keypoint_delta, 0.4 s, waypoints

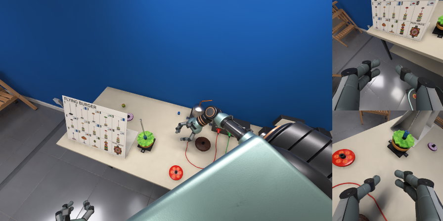R 84 729 388, -65 75 -11, -43 -24 87, 31, tips 0 -25 145, 12 23 146, -12 24 146. L -343 653 38, -36 69 63, 93 27 24, 32, tips 0 25 146, 12 -24 147, -12 -24 147. Base. Head -30 52. Camera 1700, 0 79 62, 100 0 0

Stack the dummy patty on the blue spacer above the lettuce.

R662545499498490480487487483t500500500i500500500m500499500 L500500500505501501496499499t500500500i500500500m500500500 B500500500
